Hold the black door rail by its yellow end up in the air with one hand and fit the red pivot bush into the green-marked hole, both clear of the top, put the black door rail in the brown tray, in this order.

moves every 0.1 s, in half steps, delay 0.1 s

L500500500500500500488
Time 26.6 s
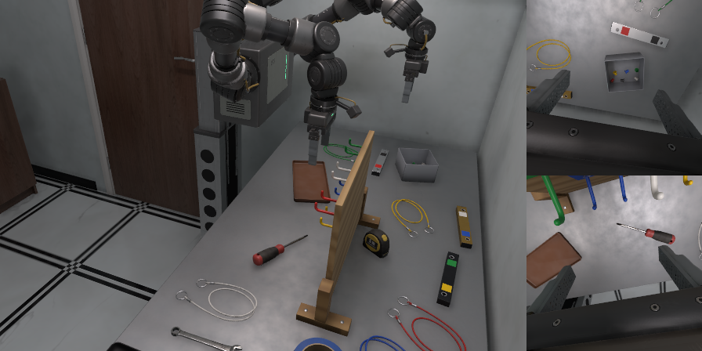C531 R542631499500600500461500408110e481543499 L627623589500600500539500592110e593552644

L502502501500506500500
L504506502500514500460
L506514501498530499460
L512520499497548496460
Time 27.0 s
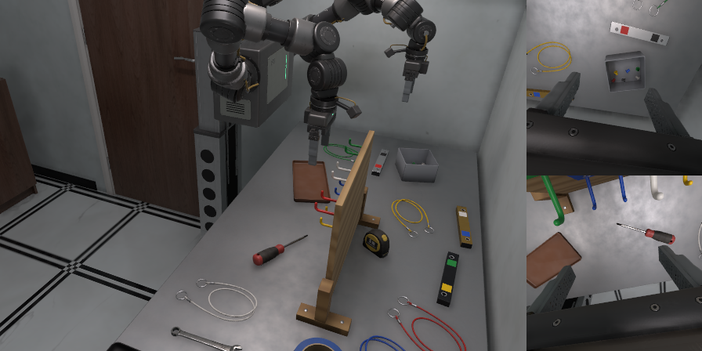C531 R542631499500600500461500408110e481543499 L627624590500600500548500588072e593552645

L518526500497564496460
L521530500497576496462
L522534501498582495500
L523536499498584495500
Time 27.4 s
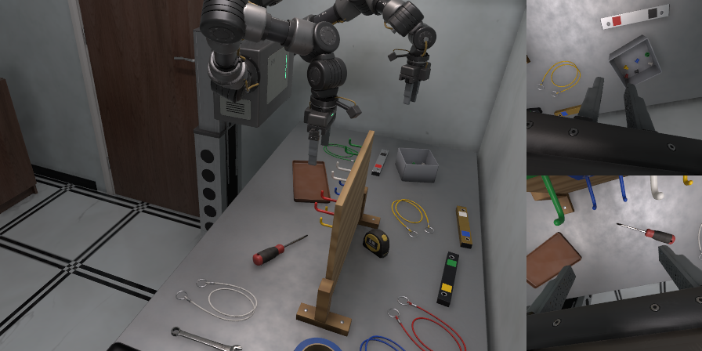C531 R542631499500600500461500408110e481543499 L631629589502600498579500561021e595552646

L524536501498586495500
L525534500499586493500e518520505
L525534500499584493500e522526505
L523536499499584493500e525530504
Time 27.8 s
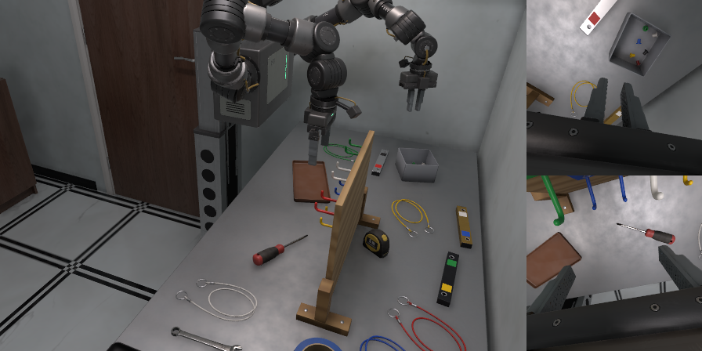C531 R542631499500600500461500408110e481543499 L635636589504600496600496506019e597555647

L524536501500586491500e523526503
L524536501501586489500e522528505
L524534501501584489500e520528504
L523534499503584490500e517528502
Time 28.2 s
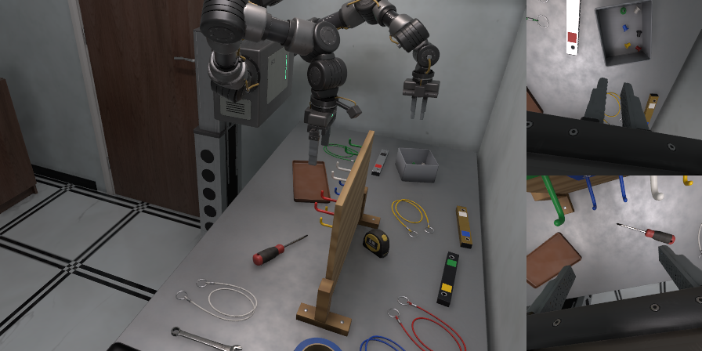C531 R542631499500600500461500408110e481543499 L640644589506600493586491450019e602560648

L523534499503584490500e518528505
L522534501503584490500e518526505
L520536501503586490500e519528508
L521534500502586488500e519528508
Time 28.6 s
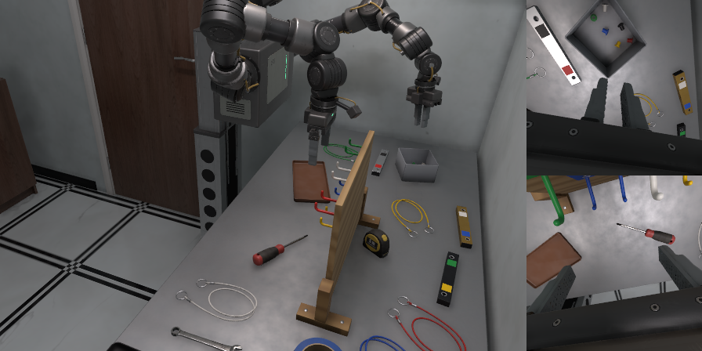C531 R542631499500600500461500408110e481543499 L645651589508599491537488408019e606567649

L519536499503586486500e517528507
L518536500505584487500e515526506
L513536500505584487500e513524505
L513534500505584487500e512522507
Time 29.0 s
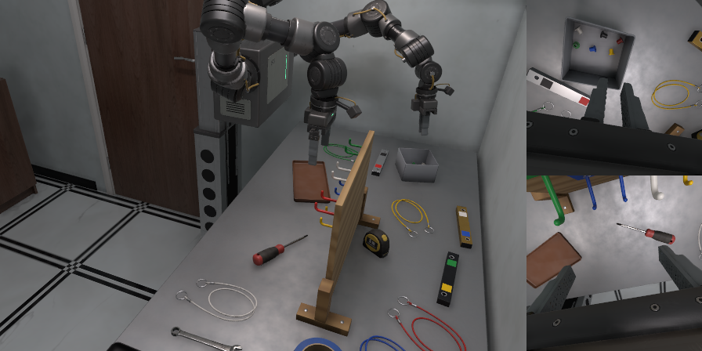C531 R542631499500600500461500408110e481543499 L649658589511599488479490403019e609573650

L510536498505580487500e512526507
L509538500506574485500e513528505
L504542500504562488500e515532506
L503542499505546491500e512530504
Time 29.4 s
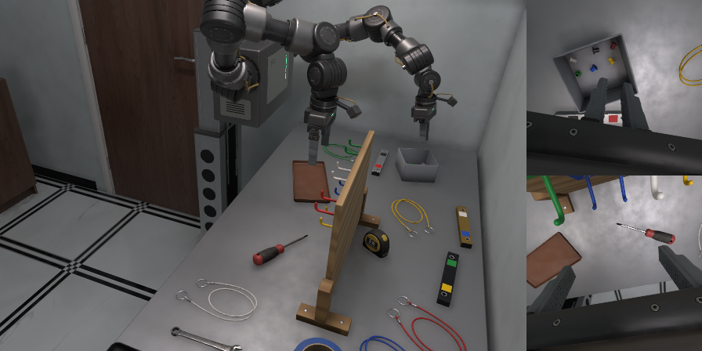C531 R542631499500600500461500408110e481544499 L650665589512598486437497422019e611577651

L503536499503528495500e508524502
L501528498e504516497
L499518502500504500500
hold
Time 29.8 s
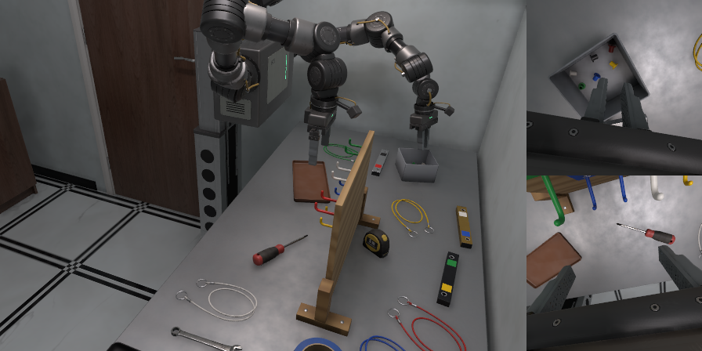C531 R542631499500600500461500408110e481543499 L651672588513598485424500435019e613582651

hold
hold
L502504501500500500497
L504512502500500500494
L507524504502500501500
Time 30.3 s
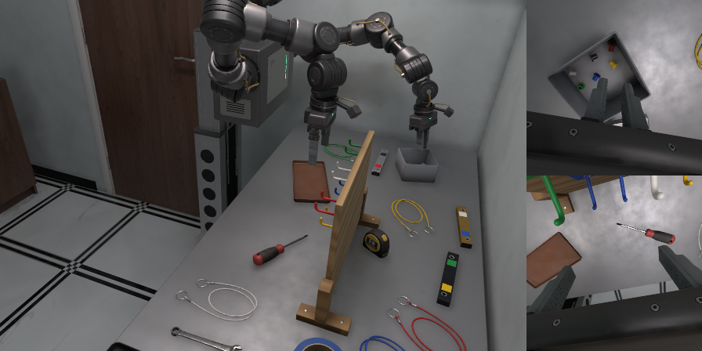C531 R542631499500600500461500408110e481543499 L651673589513598485424500435019e613582651

L511534506502502501500e508538498
L511544506
L512548507502502501500
L511550501
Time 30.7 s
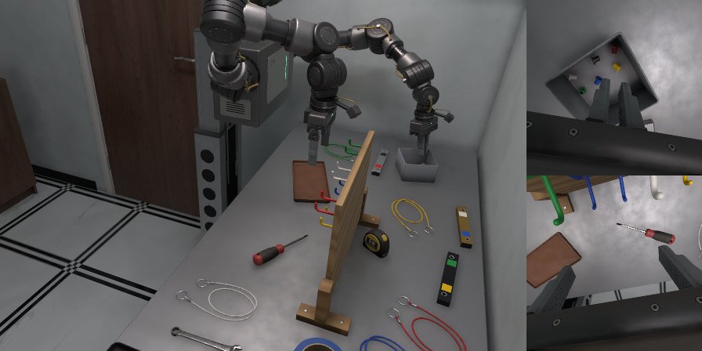C531 R542631499500600500461500408110e481543499 L653680590512598486424500435013e615590650

L509550496502502501500
L508544493
L506542492500500500500e497546485
L506536494
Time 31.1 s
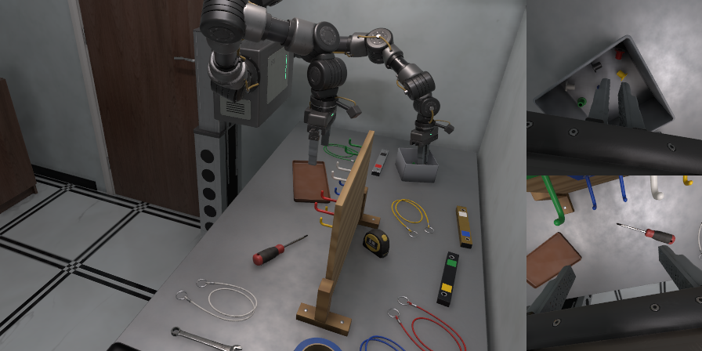C531 R542631499500600500461500408110e481543499 L655688589511599487423500436013e614596647

L505528496
L505518496
L502512496
L501506498
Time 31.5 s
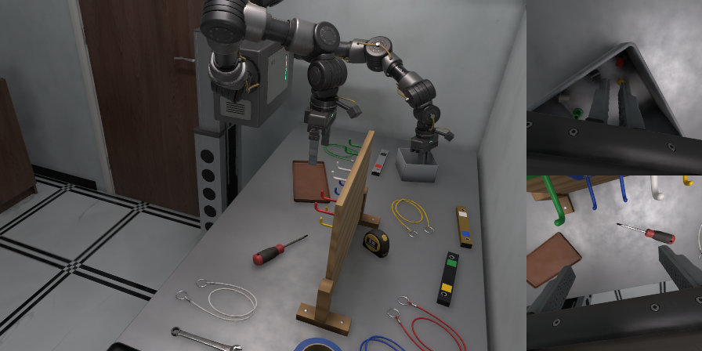C531 R542631499500600500461500408110e481544499 L656695588511599487423500436013e613603644

hold
hold
hold
L504500497
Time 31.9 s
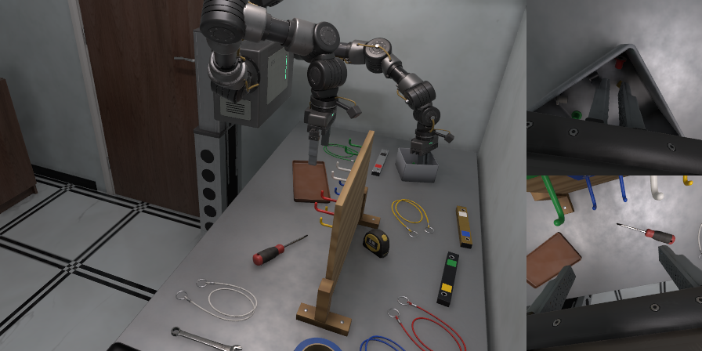C531 R542631499500600500461500408110e481544499 L656695588511599487423500436013e613603644

L506502492498502499500
L509504487
L513508484496504498500
L511514483
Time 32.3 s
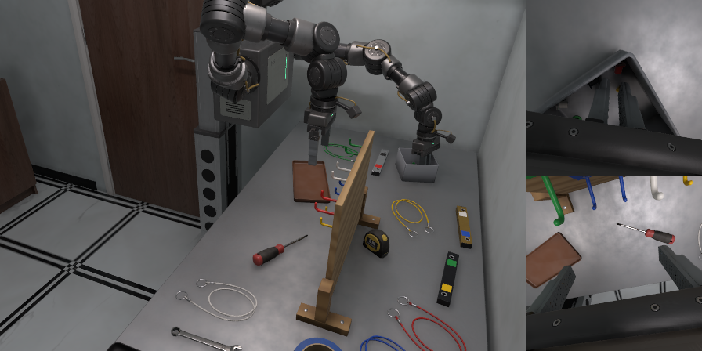C531 R542631499500600500461500408110e481544499 L657696586511598486423500437013e612605643

L510520490499502497500
L506518494
L502514496e493522492
L503506499498500499500e497518501
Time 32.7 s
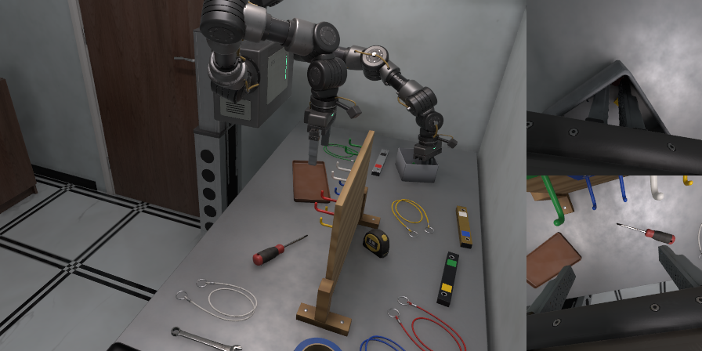C531 R542631499500600500461500408110e481544499 L659699584512598485422500438013e610609639

Le502508501
hold
hold
hold
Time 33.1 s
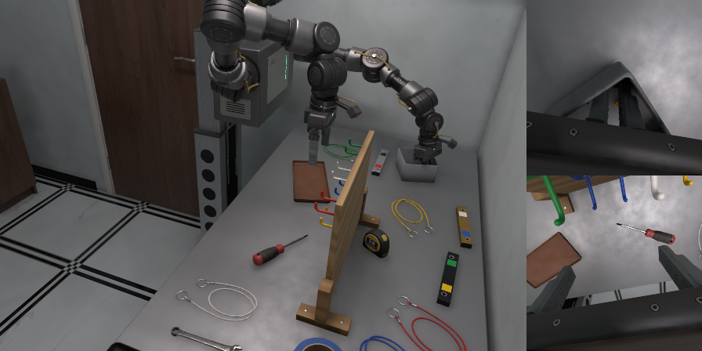C531 R542631499500600500461500408110e481543499 L659700584512598484422500438013e610611639

L500500500500500500497
L499500502500500500496
hold
hold
hold
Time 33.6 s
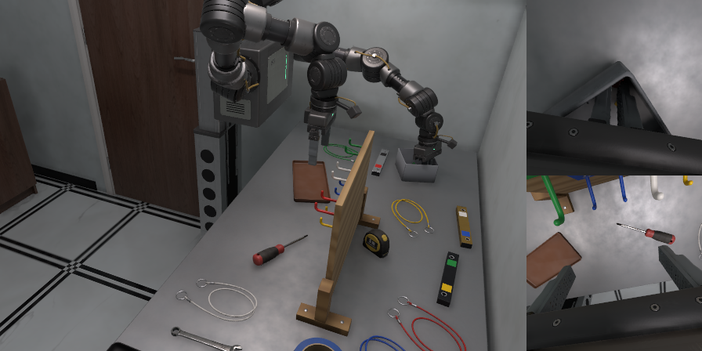C531 R542631499500600500461500408110e481543499 L659700584512598484422500438010e610611639

hold
L500496500
L499490502
L495480504
L490476510500504500500
L480478517500510500500
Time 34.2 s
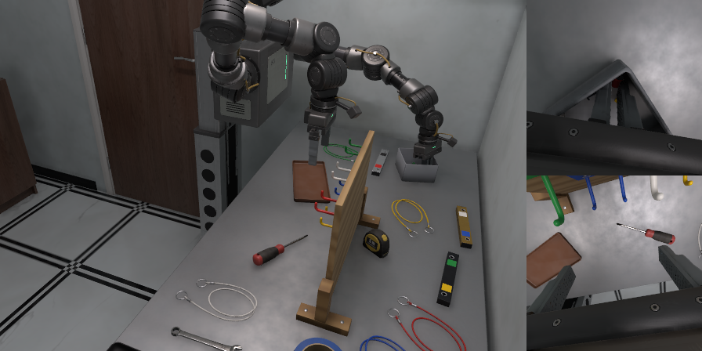C531 R542631499500600500461500408110e481543499 L658697584512598484421500438010e611609640

L473486524500516500500
L466494530500524500500
L463496532499530502500
L461498531499534502500
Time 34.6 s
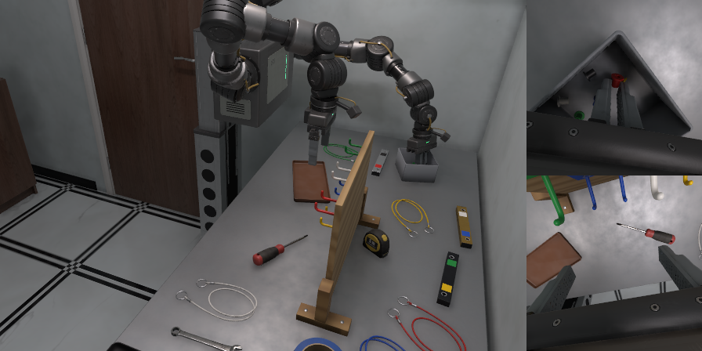C531 R542631499500600500461500408110e481543499 L652695590510598483413500451010e617602652

L465500527500536500500
L472506523502532501500
L480510517502524501500
L489516508499514502500
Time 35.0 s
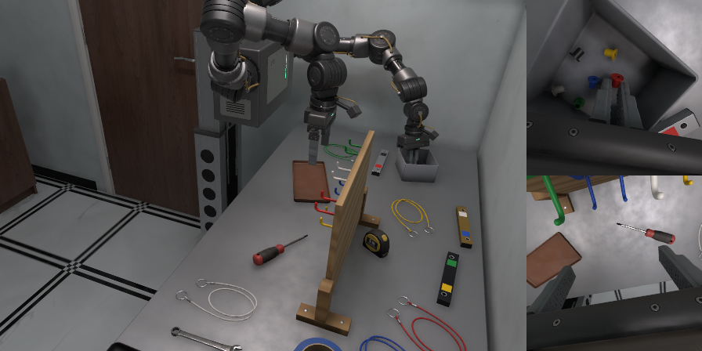C531 R542631499500600500461500408110e481543499 L647695595506598481405500469010e619599658

L494520503
L499518502
L502514501
hold
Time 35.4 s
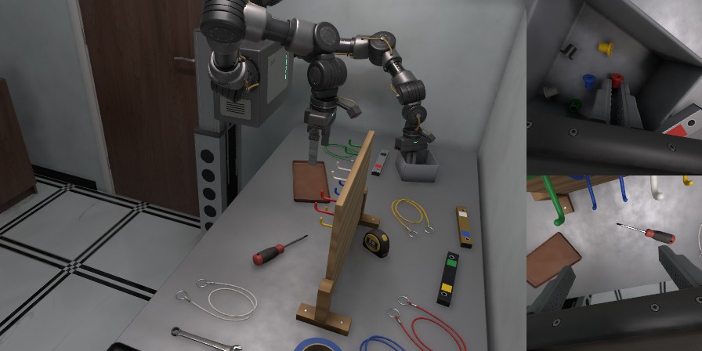C531 R542631499500600500461500408110e481543499 L646699595505598481404500473010e620601659

L500502500500500500512
hold
hold
hold
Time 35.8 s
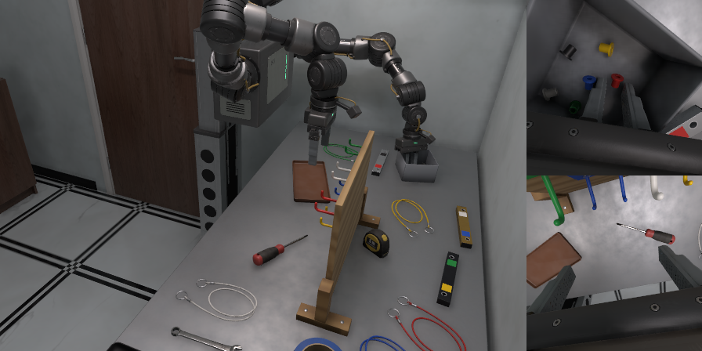C531 R542631499500600500461500408110e481543499 L646699595505598481404500473022e620602659

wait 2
L499500497
L501500494503502499503
L502500488504502500500
L504500484506504501500
L506502480506504501500
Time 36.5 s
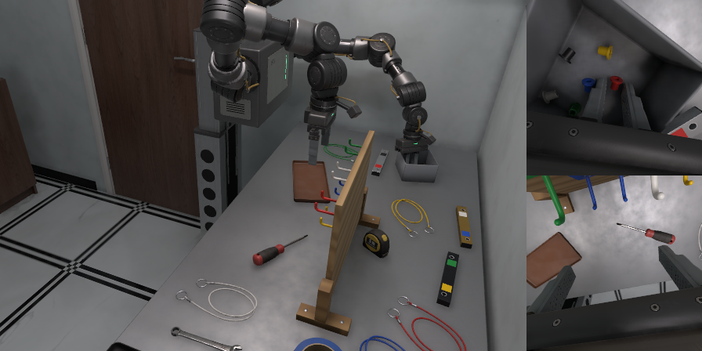C531 R542631499500600500461500408110e481543499 L646699594505598482403500474024e619602656

L504500480506504501500
L504500484504504502500
L503498490504502502500
hold
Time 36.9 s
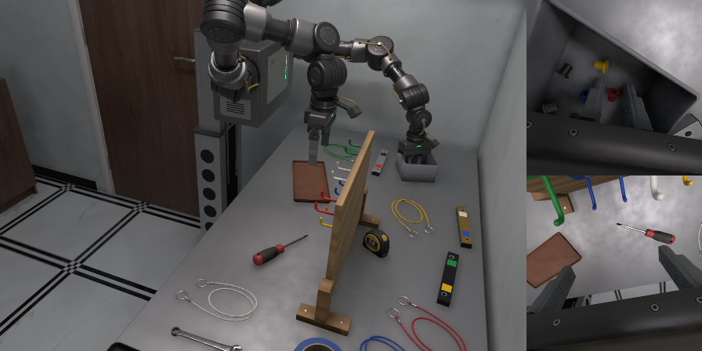C531 R542631499500600500461500408110e481543499 L647700590503599486403500477025e615603648

hold
hold
L500500500500500500476
hold
hold
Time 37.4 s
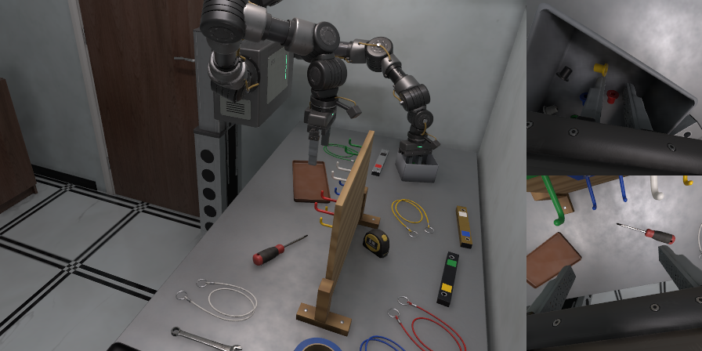C531 R542631499500600500461500408110e481543499 L647700590503599487403500477018e615603647

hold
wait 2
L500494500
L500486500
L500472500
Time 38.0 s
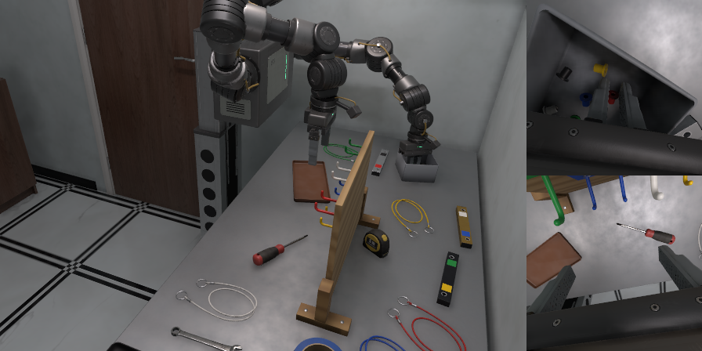C531 R542631499500600500461500408110e481543499 L647699590503599487403500477015e615603647

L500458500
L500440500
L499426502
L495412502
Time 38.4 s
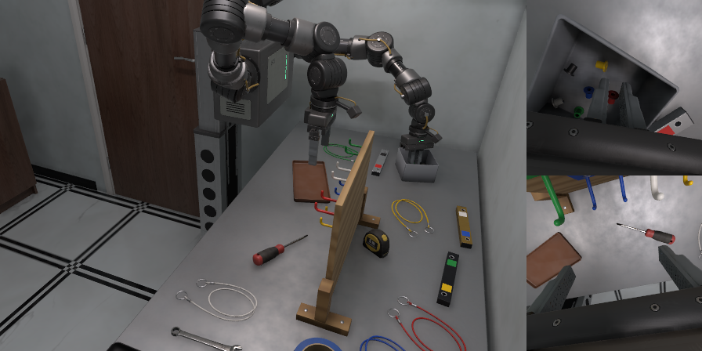C531 R542631499500600500461500408110e481543499 L647692589503599486403500477016e615598649

L489406499
L477400497
L465396497
L453394495
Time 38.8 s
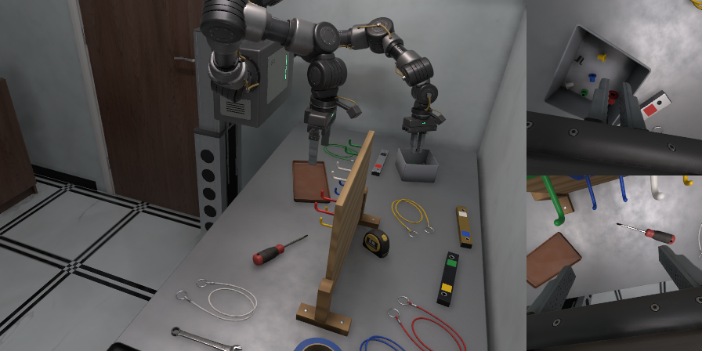C531 R542631499500600500461500408110e481543499 L644671589503599486403500477015e614581653

L444398495
L438400494
L436402493
L440410493
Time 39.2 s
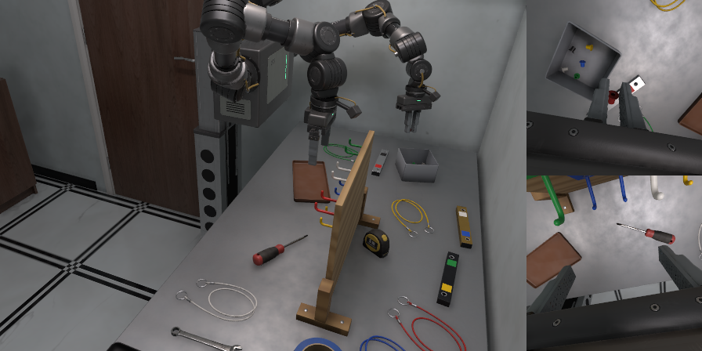C531 R542631499500600500461500408110e481543499 L633651588503599486403500477015e610567656

L448424495
L463446496
L477462497
L489482499
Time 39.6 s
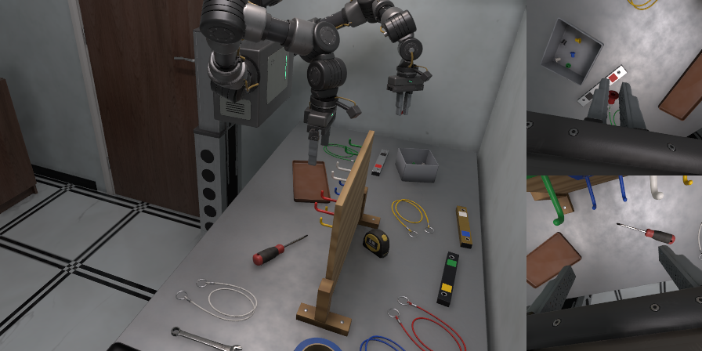C531 R541631499500600500461500408110e481543499 L624638587503599487403500477015e606560657

hold
hold
hold
R499496502 L500496500e497492501
R499484502e500486500 L500486500e497480501
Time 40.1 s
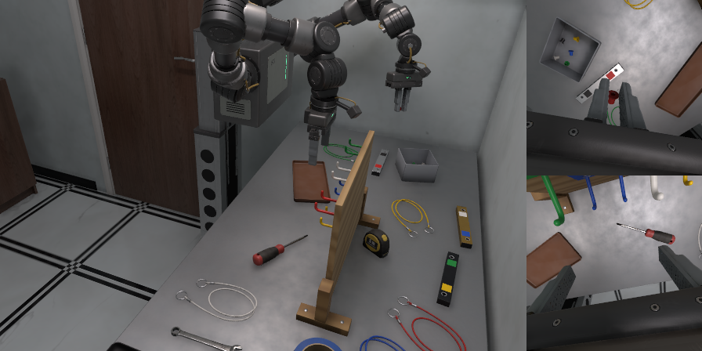C531 R542631499500600500461500408110e481543499 L623635587503599487403500477015e605558657

R500468500e500470500 L500468500e497464501
R500454500e499456502 L499454502e499454502
R500444500e498448504 L499442502e497448501
R499444502e498448504 L499444502e497448501
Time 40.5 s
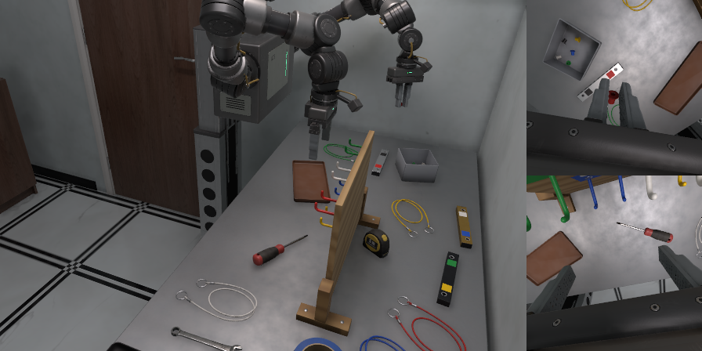C531 R542624499500600500461500408110e480536499 L623628587503599487403500477015e604550657

R500448500e499452502 L500448500e497450501
R500456500e500454500 L500456500e500456500
R500456500e500456500 L500456500e502456501
R500454500e500454500 L500456500e502454501
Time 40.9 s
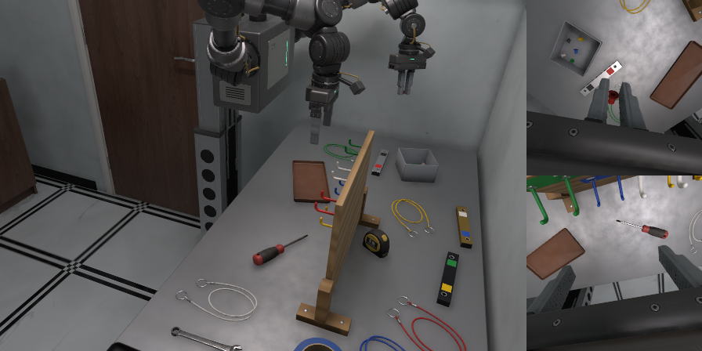C531 R542615499500600500461500408110e480528500 L623619587503599487403500477015e604543657

R499452502e500454500 L500454500e500452500
R499456502e501456498 L499456502e502456501
R499468502e503460495 L500466500e506462501
R500482500 L500482500
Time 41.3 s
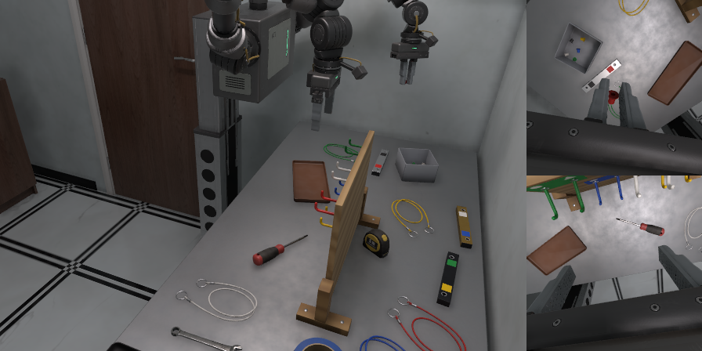C531 R541606499500600500461500408110e480519499 L623610587503599487403500477015e604534657

hold
hold
hold
hold
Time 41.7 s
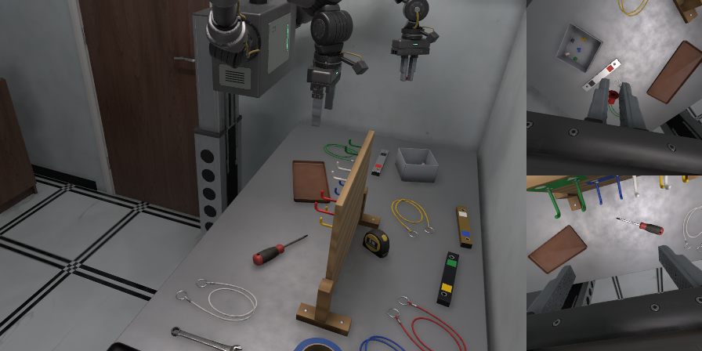C531 R542604499500600500461500408110e481516499 L623608587503599487403500477015e605531657

hold
B500500499
B499500494
B498500486
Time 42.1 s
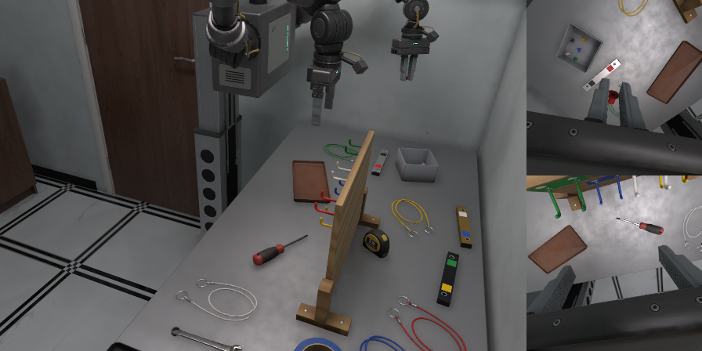C531 R541604499500600500461500408110e480516499 L623608587503599487403500477015e605531657

B497500476
L496498498 B495500467
R495500497 B494500458
L496498498501502498500 B493500451
